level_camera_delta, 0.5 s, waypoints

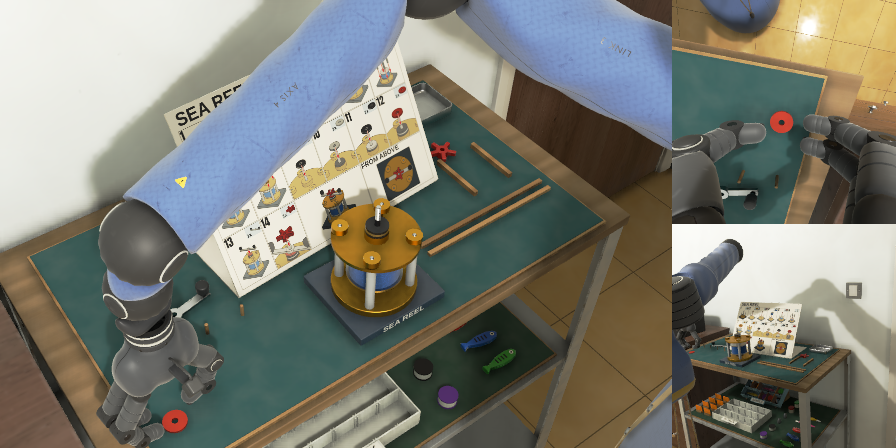R -212 1002 616, 1 100 0, -74 1 -67, 42, tips 0 -33 158, 15 31 160, -15 31 160. Base. Camera 1039, 1 72 69, 100 -1 0

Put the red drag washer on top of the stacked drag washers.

R501528503500500501501t500500500i500500500m500500500 B500500500
